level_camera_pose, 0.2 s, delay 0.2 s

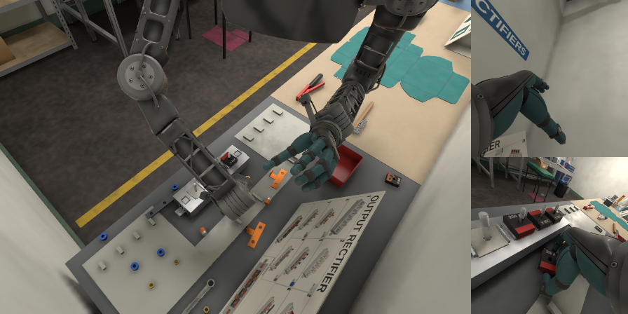R 12 809 422, -11 99 3, 29 0 96, 34, tips 15 13 110, 15 81 111, 6 44 74, -10 40 66. L 92 411 270, -82 15 -55, -27 75 61, 96, tips 15 12 123, 21 -106 124, 4 -106 125, -13 -107 122. Base. Camera 805, 2 81 58, 100 -3 0
R503702356489599503529500596034t500500500i500500500m500500500r500500500 L523603318418515445473575561096t500500500i500500500m500500500r500500500 B500500500

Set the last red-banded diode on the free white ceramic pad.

R503702356489599503529500596027t501505497i501495497r500500499
